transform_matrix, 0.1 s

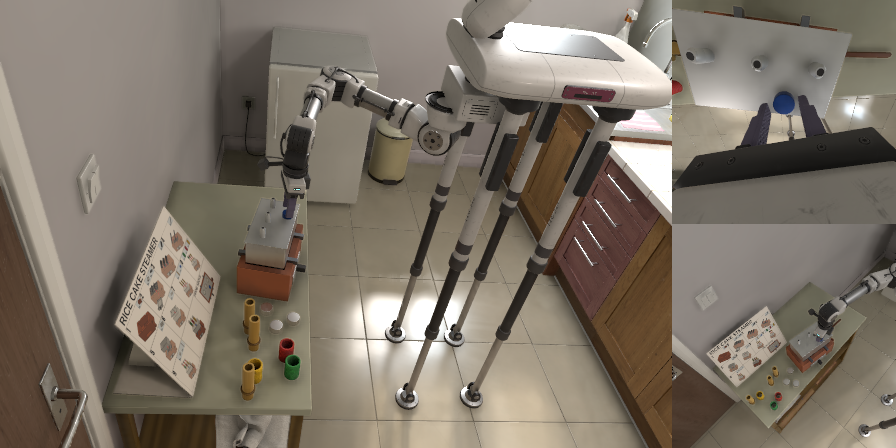R 677 185 220, 7 1 -100, 17 -99 0, 40. Base. Camera 715 1347 1113, -12 -77 -62, -99 6 12
matrix: 0.983 0.172 0.068 0.677 0.172 -0.985 0.008 0.185 0.069 0.004 -0.998 0.220; gripper: 0.040
base: 0.000 0.000 0.000

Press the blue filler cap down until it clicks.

matrix: 0.985 0.171 0.003 0.678 0.171 -0.985 -0.003 0.185 0.003 0.003 -1.000 0.222
